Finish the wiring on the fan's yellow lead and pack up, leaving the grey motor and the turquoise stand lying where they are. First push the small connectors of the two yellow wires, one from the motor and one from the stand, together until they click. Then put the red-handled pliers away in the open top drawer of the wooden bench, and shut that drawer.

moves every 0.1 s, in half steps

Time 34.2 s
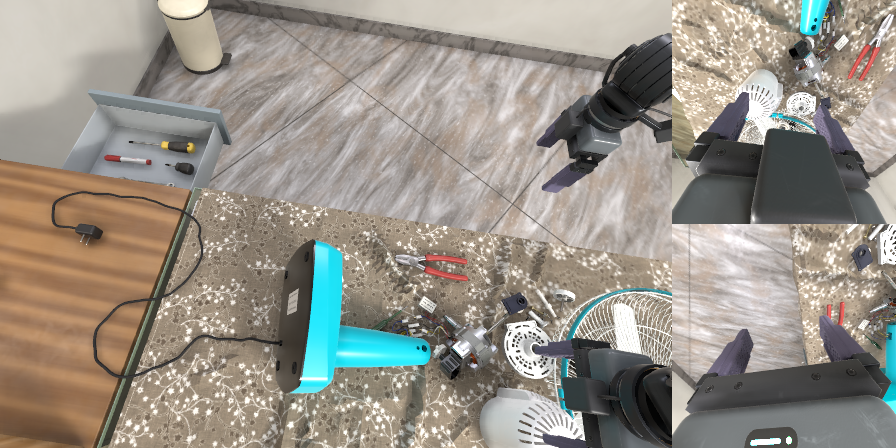C566 R609624337500600500484500401094e685576387 L579618240500600500516500599094e663576271

R500500500500500500460 L500500500500500500460
R503502501497504502460 L501500512501498504460
R508504504492508506460 L502500532501494509460
R514508510487514509460 L507502560501488516500
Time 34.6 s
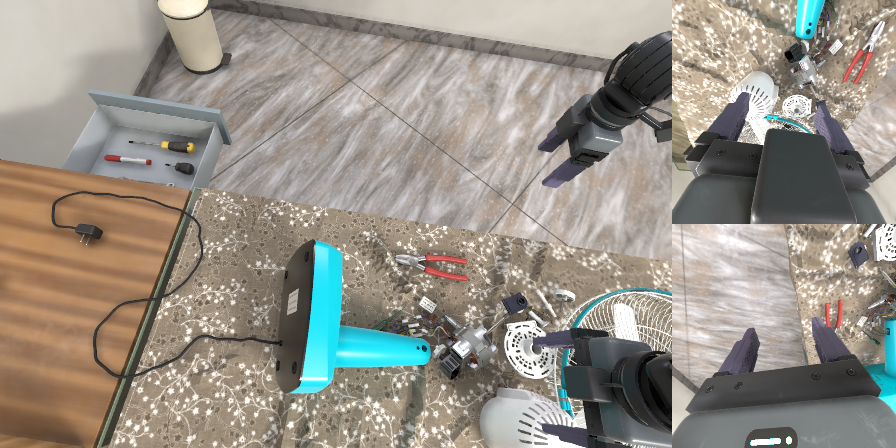C566 R610625338497600496480495402067e687576387 L579618245495600500513500599093e665576273

R518510512483518514460 L508500584501484523500
R521510513480522516462 L509500595502482525460
R522510514478524517500 L509502595501480523460
R519510514478522517500 L512506589501476519460
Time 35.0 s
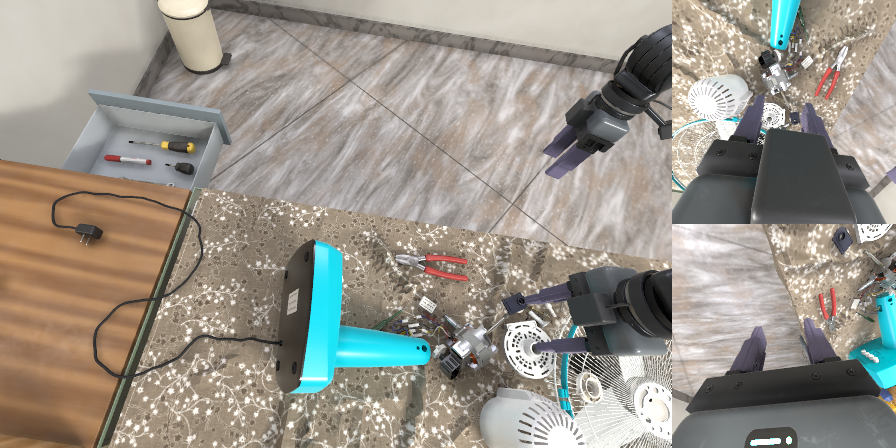C566 R614627341483597482466477409051e702579391 L581618265478597499497501600054e680579281

R519510514478522517500 L514512582501472509460
R518508512478524517500 L518514580502470503460
R518508512478524517500 L518516577503468501472
R520508515478522517500 L523520576503468498500
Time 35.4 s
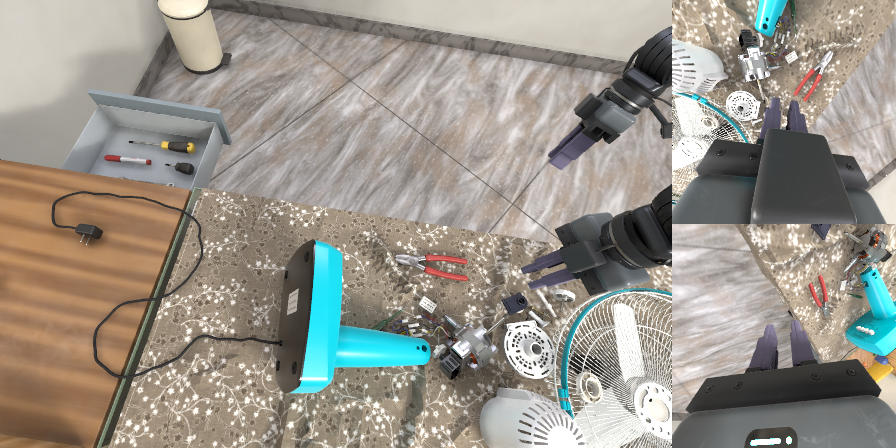C566 R619629344467590471455457422022e721577387 L586621283476597494474499597014e687579271

R520508515479522519500 L522520575502468496500
R518508517481524518500e568474476 L520518576503466498500
R517508518480524516500e558478497 L521518578502466499500
R518508519478524517500e553480503 L522518579502468499500
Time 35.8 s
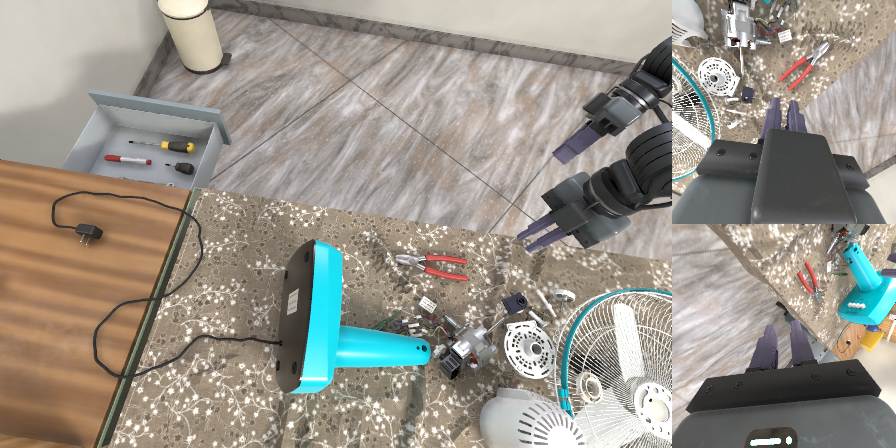C566 R623631347449579465449440438022e737572381 L591626300479597489450499587012e681578263

R520508518478522517500 L522518575502468496500
R521506517478522517500 L522518575502466496500
R520506518478524517500 L521518578503466498500
R520508518478524517500e538480506 L521518578503468498500
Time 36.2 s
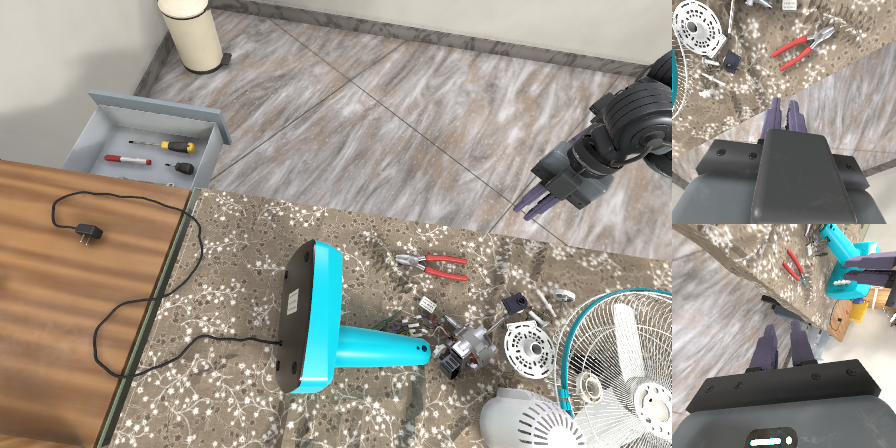C566 R627632351433565463449424459022e747567380 L596630316484598486430499571012e671577265

R521508517478522517500e533486524 L522518579503468498500
R521506520478522517500e529488521 L522518579502466499500
R519506521478524517500e526486507 L522518579502466499500
R521506520478524517500e521484495 L522518575502468496500
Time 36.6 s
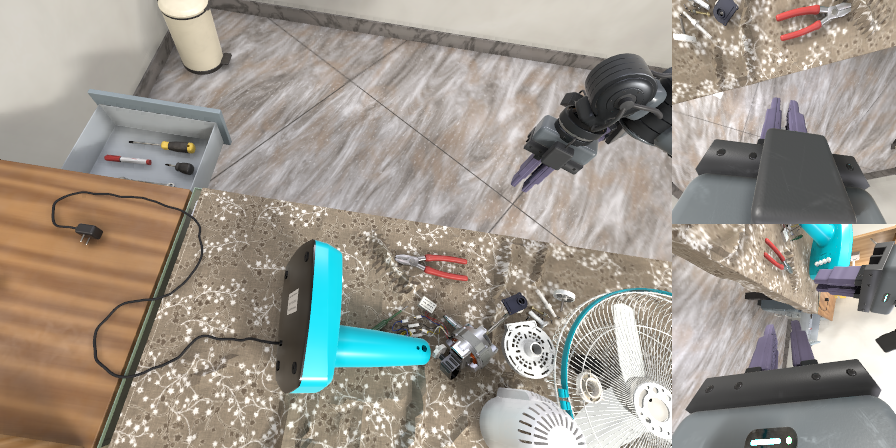C566 R632634355420549467454413482022e754564383 L601634334490598484414499551012e664576276

R521506520478522517500 L523518576502468496500
R520504518481518515500 L519514567502472499500
R513504515486516512500 L512510550502478499500
R507502507492510506500 L506506527502488499500
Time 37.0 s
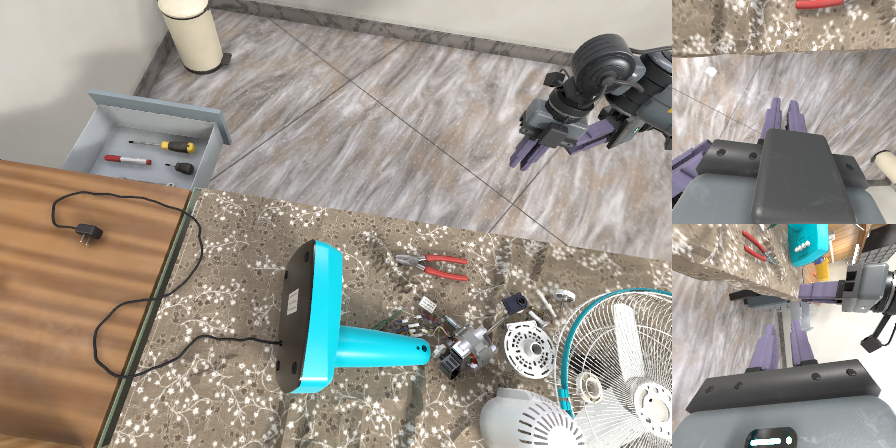C566 R635635359412537472462408497022e756561381 L604637346494598483406500534012e662575289

R504500502497504502500 L504502509
R500500500 L501500502
L500500500500500500500
hold
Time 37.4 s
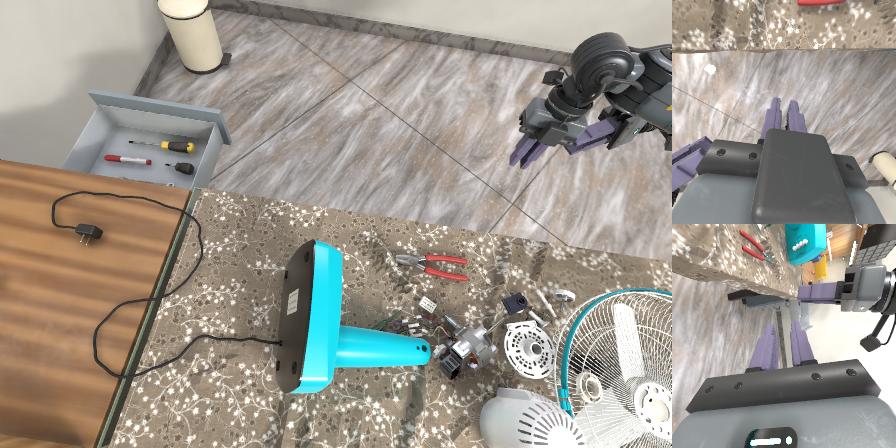C566 R636635359411536473463407500022e756561381 L604637347494598483405500533012e662575290

hold
hold
B502498504
B504495510
B507491516
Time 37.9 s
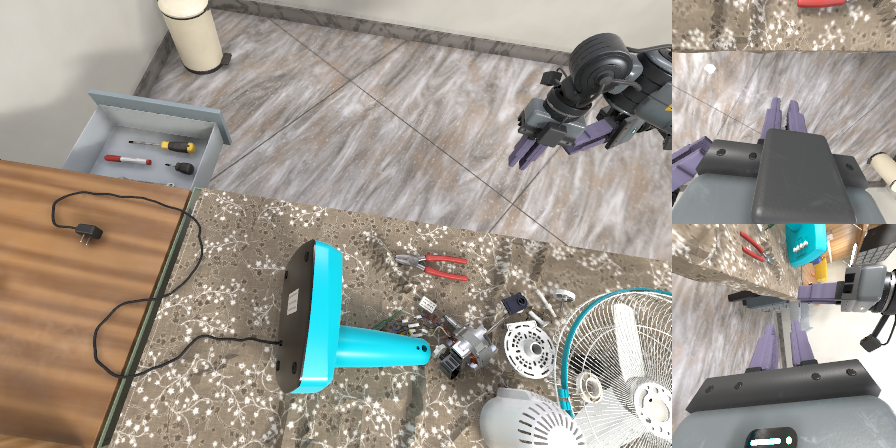C566 R635635359411536472463407499022e755561383 L604637347495598483405500531012e662575291

B511487523
B514484529
B517481535
B519479541
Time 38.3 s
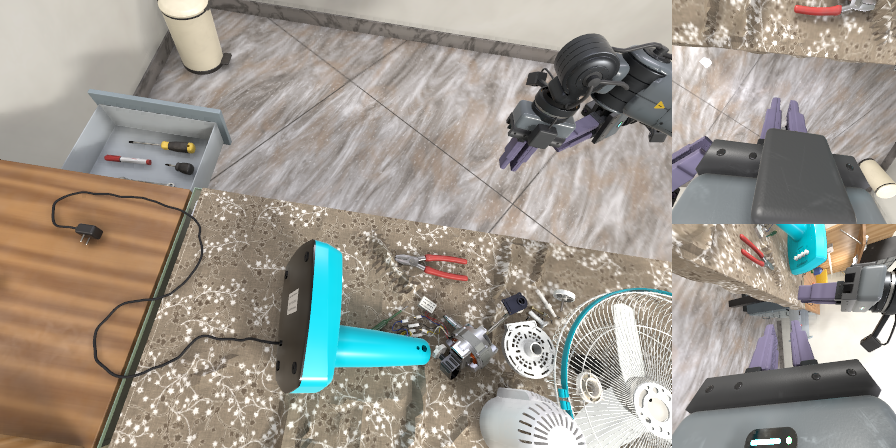C566 R627635361414536463463407495022e746561394 L598637345496598483402500522012e661575294

B522476547
B525473552
B527470556
B529468561
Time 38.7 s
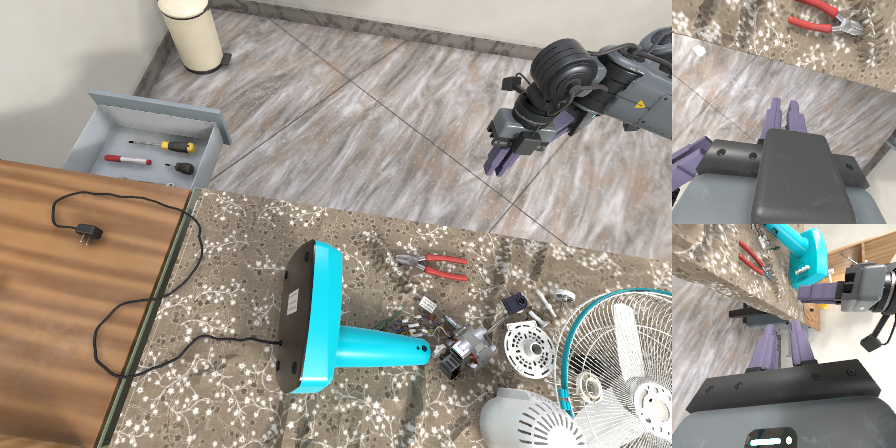C566 R615635361422536449464407489022e728561412 L588637341499599483400500505012e660575301

B531466566
B534464570
B536462572
B537461575
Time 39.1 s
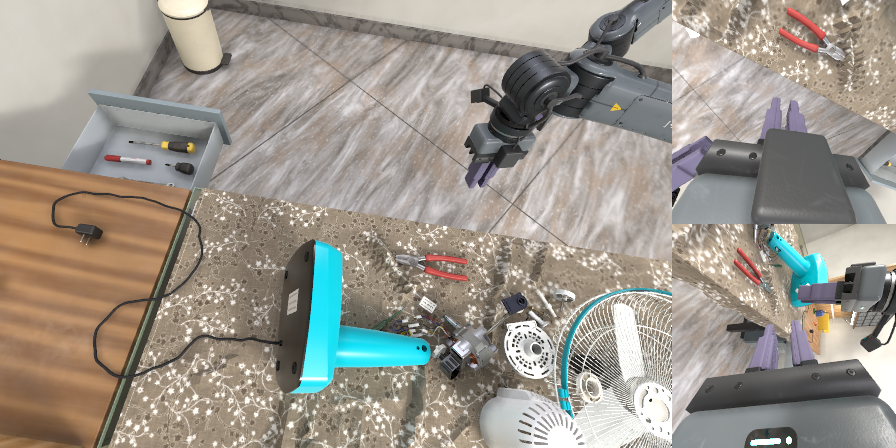C566 R599635358434536434468407482022e699561432 L577637333503599483401500484012e656575309

B538460578
B539459581
B540459582
B541458583
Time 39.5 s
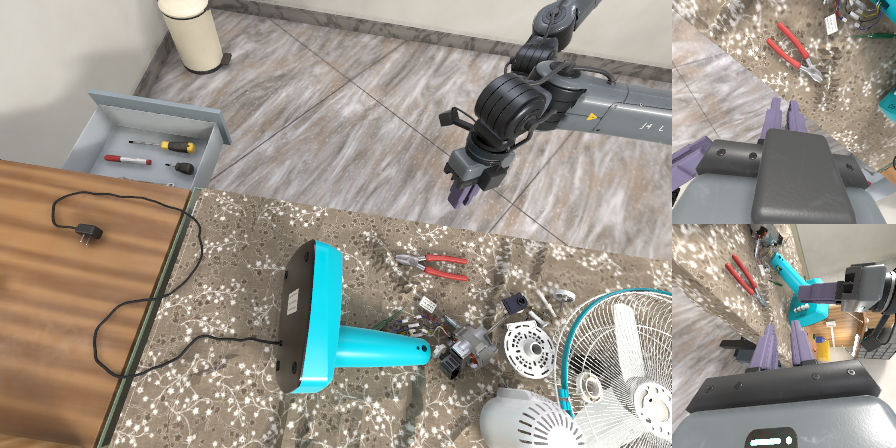C566 R582635351453536420473407474022e661561447 L568637321507599484408500460012e649575317

B541457583
B541457584
B541458583
B540459582
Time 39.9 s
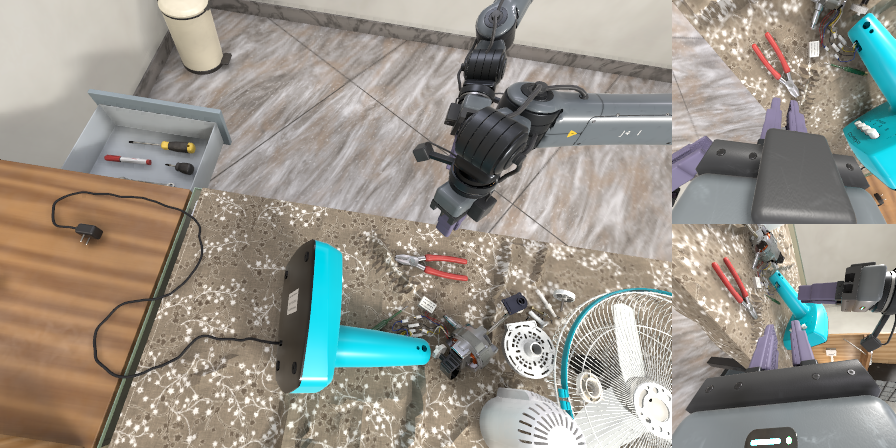C566 R567635339475536410481407468022e618561453 L560637306511599487422500438012e641575324

B539459580
B538460578
B537461576
B535462573
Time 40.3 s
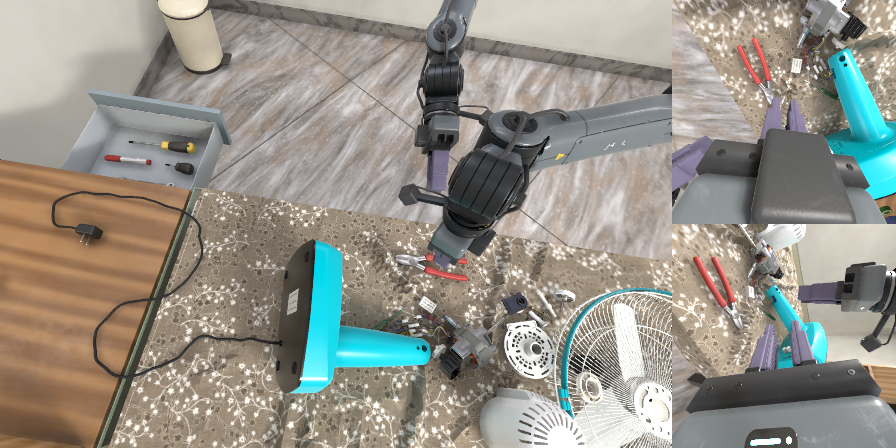C566 R556635325497536407489407464022e579561448 L558637292514599490439500421012e631575328

B534464570
B532466566
B530468562
B527470557
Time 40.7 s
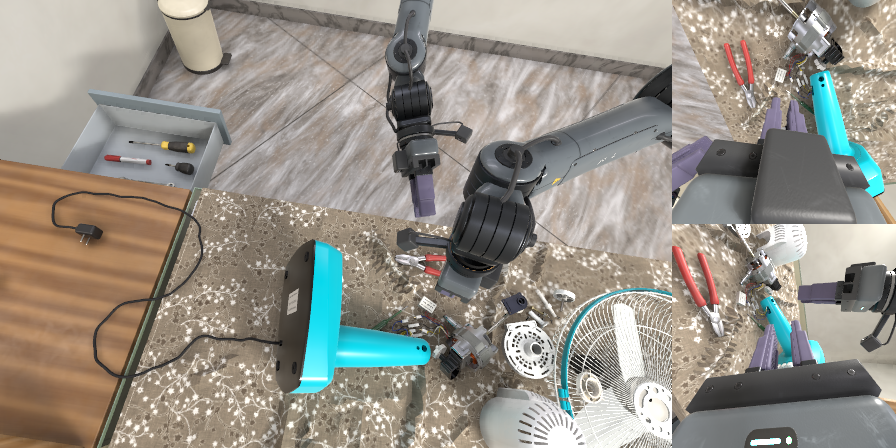C566 R550635312516536408496407463022e547561436 L558637279515599492456500410012e622575329

B524473552
B522476546
B520478541
B517481535
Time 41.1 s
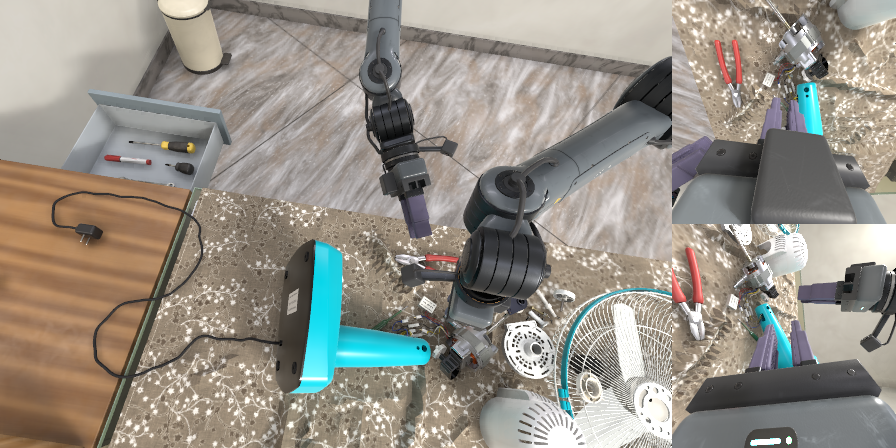C566 R547635303527536411501407463022e526561423 L559637272516599494467500405012e616575329

B513485529
B510488523
B508491517
B505494511
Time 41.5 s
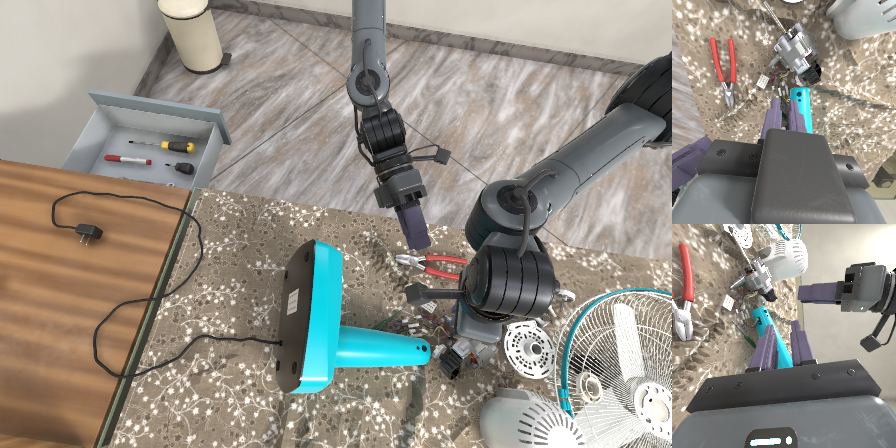C566 R546635297534536413504407463022e516561416 L561637267517598496475500403012e613575329

hold
hold
hold
hold
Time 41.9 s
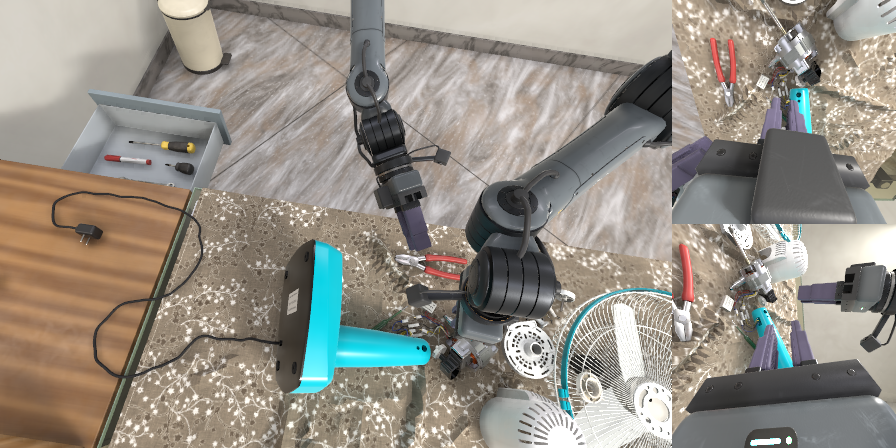C566 R546635297534536413504407463022e515561415 L561637267517598496475500403012e613575329

hold
R500504500 L500504500
R500516500e500516500 L500518500e500516500
R500534500e500534500 L500534500e500534500
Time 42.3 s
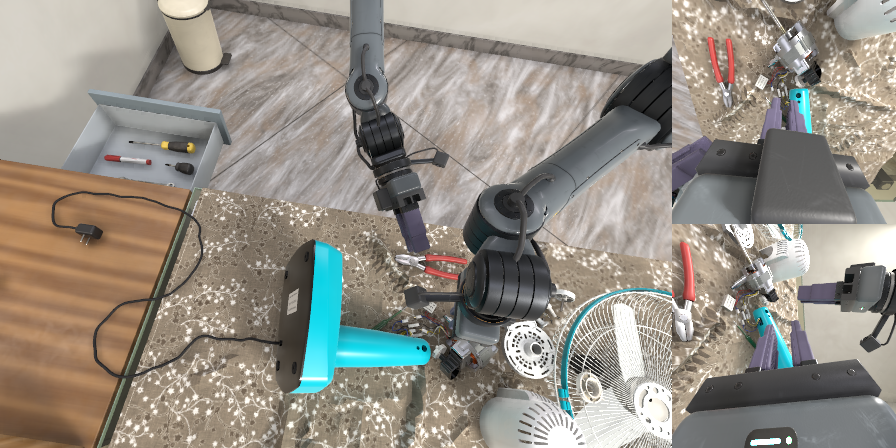C566 R546638297534536413504407463022e515562415 L561640267517598496475500403012e612576329

R500546500e499544498 L501546502e498544501
R500552500e499546496 L500552500e495542503
R500546500e501544497 L500546500e497542502
R500540500e500540500 L500540500e500542500
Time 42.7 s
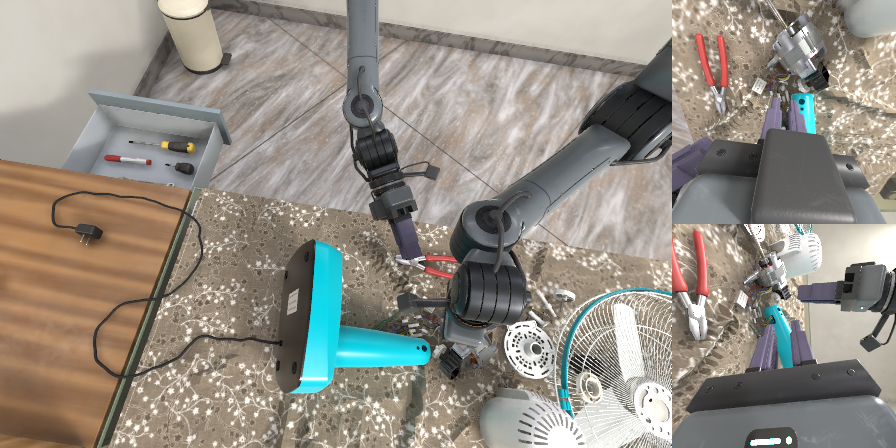C566 R546648297534536413504407463022e515572414 L561650267517598496475500403012e612586329

R501538502e499540503 L500538500e502540499
R500528500e502536506 L500528500e507540496
Le507522496
hold
